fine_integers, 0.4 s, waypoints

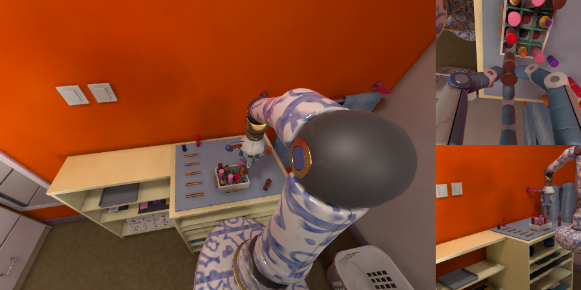R 386 -53 1028, 0 0 -100, 92 -39 0, 18, tips 0 -16 147, 16 9 146, -14 8 146. Base. Camera 18 137 1551, 67 -12 -73, -18 -98 0
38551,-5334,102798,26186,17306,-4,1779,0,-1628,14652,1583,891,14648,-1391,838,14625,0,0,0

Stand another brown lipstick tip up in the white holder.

38461,-5391,101096,26214,17317,-46,260,0,-813,14322,623,291,14207,-406,303,14120,-8,-11,-1
